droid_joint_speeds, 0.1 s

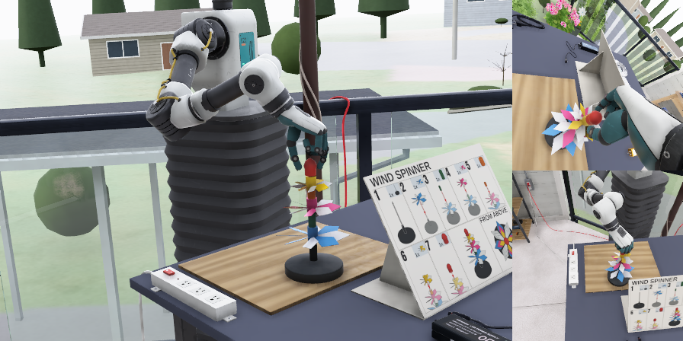R joints 22 53 96 70 -82 -24, 486 -443 268, -1 -1 -100, 85 52 -1, 18, tips 16 24 124, 15 71 125, 7 43 74, -10 40 66, -22 39 60. Torso joints 448. Base. Camera 1101 -1670 595, -51 83 -24, 86 51 -6

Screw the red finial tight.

[0.63, -0.34, -0.74, 0.12, -0.89, -1.37, 0.85, -0.001, 0.033, 0.001, 0.000, -0.037, 0.001, 0.000, 0.000, 0.000, 0.000, 0.000, 0.000, 0.000, 0.000, 0.000, 0.000, 0.000, 0.000, 0.00]
